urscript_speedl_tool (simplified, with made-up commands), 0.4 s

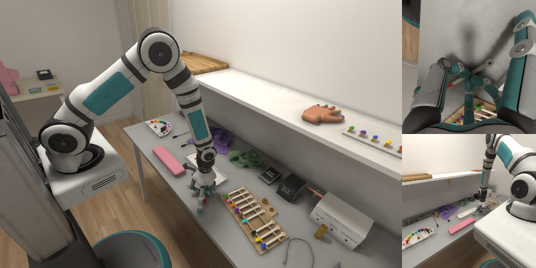R 42 735 587, 0 100 0, 99 0 15, 6, tips 0 -11 133, 107 -35 134, 7 9 133, -7 9 134, -108 -35 134. Base. Camera 745, 2 57 82, 100 -4 0

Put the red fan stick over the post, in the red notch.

speedl(in_tool([0.001, 0.001, -0.031, 0.00, 0.00, 0.00]), a=5)
rq_move(255)
set_thumb([0.000, 0.000, 0.000])
set_index([-0.003, 0.001, 0.003])
set_middle([0.000, 0.000, 0.000])
set_ring([0.000, 0.000, 0.000])
set_little([0.003, -0.001, 0.000])
set_base([0.000, 0.000, 0.000])
